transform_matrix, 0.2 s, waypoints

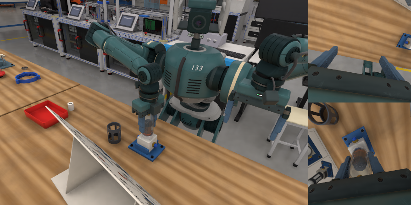R 379 7 110, 0 0 -100, -98 22 0, 44. L 347 318 244, 0 0 -100, 0 -100 0, 110. Base. Camera 852 328 560, -72 -46 -52, -56 82 6
right matrix: -0.219 -0.976 -0.002 0.379 -0.976 0.219 0.002 0.007 -0.001 0.002 -1.000 0.110; gripper: 0.044
left matrix: 1.000 0.001 0.000 0.347 0.001 -1.000 0.000 0.318 0.000 0.000 -1.000 0.244; gripper: 0.110
base: 0.000 0.000 0.000

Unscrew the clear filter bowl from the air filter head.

right matrix: 0.614 -0.790 0.003 0.378 -0.790 -0.613 0.006 0.008 -0.003 -0.006 -1.000 0.111; gripper: 0.034
base: 0.000 0.000 0.001
